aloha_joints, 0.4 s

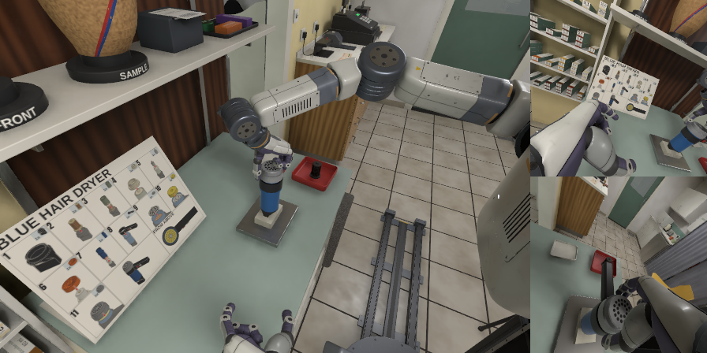R joints 98 0 -116 52 102 -111 162, 602 -95 209, 0 0 -100, -43 -90 0, 73, tips 15 3 124, 24 90 126, 6 90 125, -10 40 66, -21 39 60. L joints -45 69 28 131 65 -19 73, 450 278 233, 30 -81 -50, -94 -35 0, 52, tips 15 -1 124, 15 -92 125, 6 -43 75, -10 -40 66, -22 -39 59. Torso joints 800. Base. Camera 364 458 688, 32 -70 -64, -90 -44 3
[-0.793, 1.212, 0.491, 2.285, 1.137, -0.329, 1.269, 0.54, 0.015, -0.001, 0.124, 0.015, -0.092, 0.125, 0.006, -0.043, 0.075, -0.010, -0.040, 0.066, -0.022, -0.039, 0.059, 1.711, 0.008, -2.024, 0.916, 1.775, -1.929, 2.826, 0.76, 0.015, 0.003, 0.124, 0.024, 0.090, 0.126, 0.006, 0.090, 0.125, -0.010, 0.040, 0.066, -0.021, 0.039, 0.060, 0.800, 0.000, 0.000, 0.000]

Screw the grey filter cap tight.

[-0.792, 1.212, 0.491, 2.286, 1.135, -0.331, 1.271, 0.54, 0.015, -0.001, 0.124, 0.015, -0.092, 0.125, 0.006, -0.043, 0.074, -0.010, -0.041, 0.065, -0.021, -0.039, 0.060, 1.852, 0.172, -2.089, 1.442, 1.445, -1.604, 2.340, 0.75, 0.015, 0.002, 0.124, 0.024, 0.090, 0.126, 0.006, 0.090, 0.125, -0.010, 0.040, 0.066, -0.021, 0.039, 0.060, 0.800, 0.000, 0.000, 0.000]
